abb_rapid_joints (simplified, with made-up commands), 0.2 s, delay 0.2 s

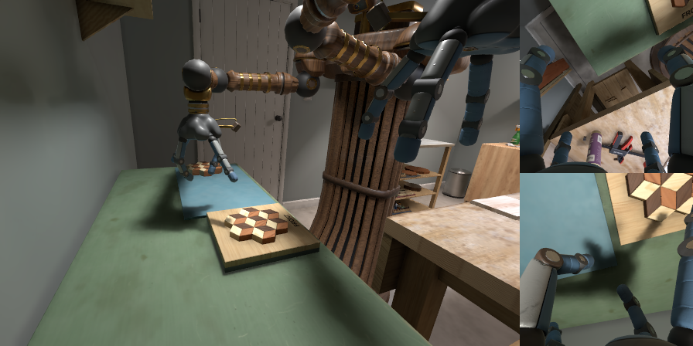R joints 24 89 -91 87 89 -88 47, 739 -40 149, 0 1 -100, 97 26 0, 60, tips 0 -40 179, 143 0 160, 0 40 179, -144 0 159. L joints -19 102 81 96 -103 -98 11, 633 528 334, 0 0 -100, 0 -100 0, 195, tips 0 110 179, 110 0 179, 0 -110 179, -110 0 179. Torso joints 297. Base. Camera 1018 635 377, -58 -76 -30, -80 59 4
T_ROB_R: MoveAbsJ [24.4,89.2,-91.5,86.8,89.1,-88.0,47.3], v10, fine, tool0;
T_ROB_R: g_MoveTo 59.8;
T_ROB_R: Set_thumb [0.0,-39.6,178.7];
T_ROB_R: Set_index [143.4,0.0,159.9];
T_ROB_R: Set_middle [0.2,39.8,179.2];
T_ROB_R: Set_ring [-144.3,0.0,159.2];
T_ROB_L: MoveAbsJ [-19.2,102.2,80.8,95.9,-103.0,-97.6,11.5], v10, fine, tool0;
T_ROB_L: g_MoveTo 195.4;
T_ROB_L: Set_thumb [0.0,109.8,178.8];
T_ROB_L: Set_index [109.8,0.0,178.8];
T_ROB_L: Set_middle [0.0,-109.9,178.8];
T_ROB_L: Set_ring [-109.8,0.0,178.8];
Set_torso [297.4];
Set_base [0.0,0.0,0.0];

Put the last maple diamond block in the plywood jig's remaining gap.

Stop;
